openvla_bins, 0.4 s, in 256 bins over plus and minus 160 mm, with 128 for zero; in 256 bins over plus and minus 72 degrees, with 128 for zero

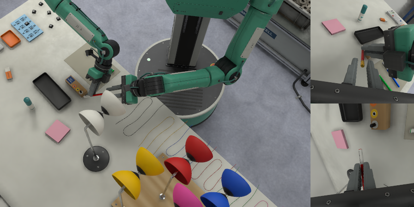R -266 -46 1464, -40 80 45, 45 -25 85, 6. L -185 -43 1418, -86 12 49, -3 -98 18, 20. Camera 1437, 6 -40 -91

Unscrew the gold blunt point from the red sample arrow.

128 128 128 128 128 128 0 129 128 127 61 137 164 45
